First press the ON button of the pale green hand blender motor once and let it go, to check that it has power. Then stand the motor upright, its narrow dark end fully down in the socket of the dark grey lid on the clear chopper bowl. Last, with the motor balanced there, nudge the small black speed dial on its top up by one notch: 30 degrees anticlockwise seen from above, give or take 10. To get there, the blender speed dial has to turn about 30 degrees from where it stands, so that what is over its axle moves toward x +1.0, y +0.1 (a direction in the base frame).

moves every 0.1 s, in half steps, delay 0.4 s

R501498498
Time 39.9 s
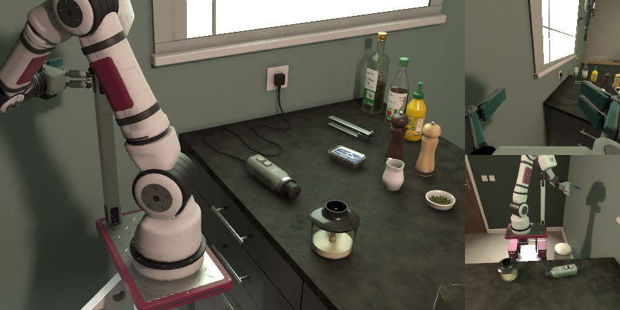C529 R404647623551507585585505448120e430584539

hold
R503496499500502504500
R504496500503504510500
R506496500502508516500
R506496502504510523500
R507496503506512528500
R509496504508516533500
R509496504510520540500
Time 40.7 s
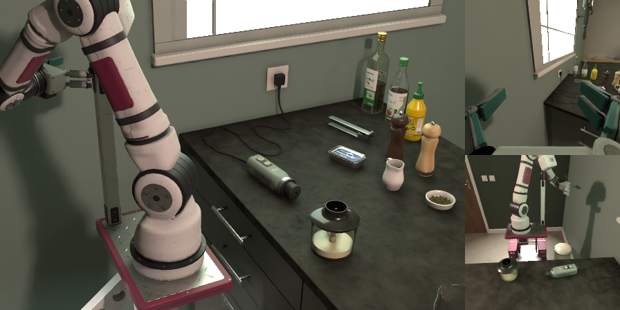C529 R405647623553509584584510446120e430583539

R507496503509522547500
R506494502512526552500
R503494503514530557500
R500492504516532562500e512496498
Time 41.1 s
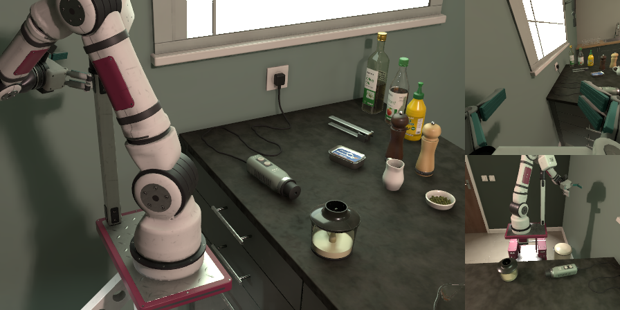C529 R407647624559518579573531439120e432583540

R496490505516536567500e512496496
R490486503517542571500
R488480504517548576500
R493474502515552575500
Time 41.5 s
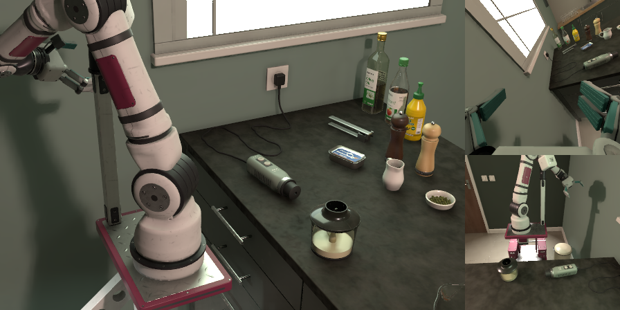C529 R407646625563534570545558432120e434582541

R511468494508556572500
R535462482496556565500
R556460466482552555500
R571458451472546549500
